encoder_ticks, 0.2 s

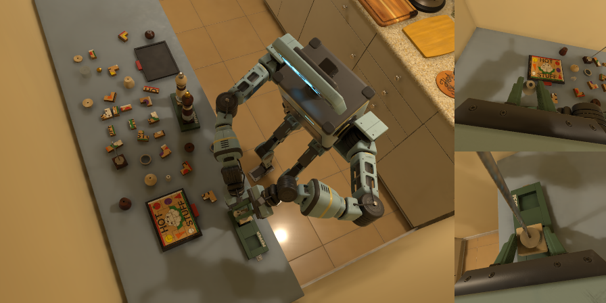R joints 110 -2 -92 59 -77 45 -21, 590 181 59, 12 67 -73, 97 -25 -7, 53. L joints 131 45 -89 98 -107 59 39, 662 185 269, 71 -27 -65, -35 -94 1, 27. Torso joints 408. Base. Camera 1020 359 1514, -35 -28 -90, -77 62 10
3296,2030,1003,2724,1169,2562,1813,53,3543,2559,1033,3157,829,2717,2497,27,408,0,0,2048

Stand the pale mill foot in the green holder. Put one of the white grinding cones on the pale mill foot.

3288,2024,1003,2712,1168,2557,1804,48,3543,2560,1033,3158,829,2716,2497,22,408,0,0,2048
